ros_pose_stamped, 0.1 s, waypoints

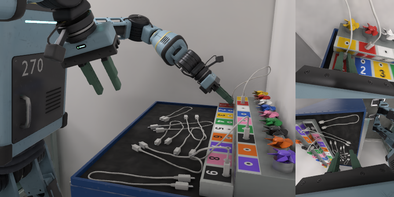R 363 -196 197, 23 44 -87, -96 -5 -27, 30. L 637 337 55, 76 -5 -65, -7 -100 0, 11. Base. Camera 575 -730 310, -22 94 -24, 97 23 0
right_pose: {position: {x: 0.3625, y: -0.1963, z: 0.1972}, orientation: {x: -0.721, y: 0.643, z: 0.066, w: 0.249}}
right_gripper: {position: 0.0300}
left_pose: {position: {x: 0.6373, y: 0.3372, z: 0.0555}, orientation: {x: 0.908, y: -0.030, z: 0.417, w: 0.016}}
left_gripper: {position: 0.0110}
base: {forward: 0.0000, left: 0.0000, turn_left: 0.000}

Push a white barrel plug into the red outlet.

right_pose: {position: {x: 0.3623, y: -0.1963, z: 0.1972}, orientation: {x: -0.721, y: 0.643, z: 0.066, w: 0.248}}
left_pose: {position: {x: 0.6373, y: 0.3372, z: 0.0455}, orientation: {x: 0.908, y: -0.024, z: 0.418, w: 0.018}}
left_gripper: {position: 0.0000}
base: {forward: -0.0001, left: 0.0005, turn_left: 0.000}
